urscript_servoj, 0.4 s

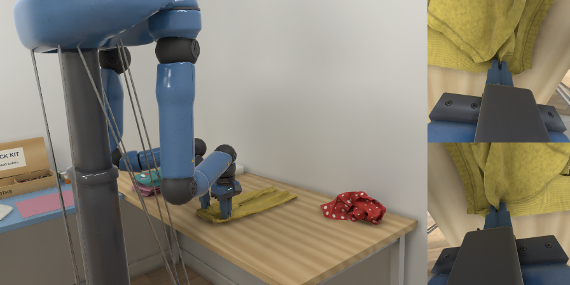R joints -29 -15 114 5 -94 -60, 311 -66 828, 2 11 -99, 100 0 2, 4. L joints -30 -15 113 5 -94 -60, 312 63 828, 2 -11 -99, -100 0 -2, 4. Torso joints 736. Base. Camera -477 -1143 1368, 56 80 -20, 81 -59 -7
servoj([-0.5079, -0.2702, 1.9840, 0.0859, -1.6426, -1.0528]) # right
rq_move(243) # right
servoj([-0.5151, -0.2621, 1.9789, 0.0865, -1.6470, -1.0499]) # left
rq_move(245) # left
set_torso([0.736])
set_base([0.000, 0.000, 0.0000])

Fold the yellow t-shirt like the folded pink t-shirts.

servoj([-0.4841, -0.2296, 2.0745, 0.0513, -1.7127, -1.0792]) # right
rq_move(255) # right
servoj([-0.4973, -0.2231, 2.0676, 0.0469, -1.7113, -1.0716]) # left
rq_move(255) # left
set_base([0.000, 0.000, 0.0002])
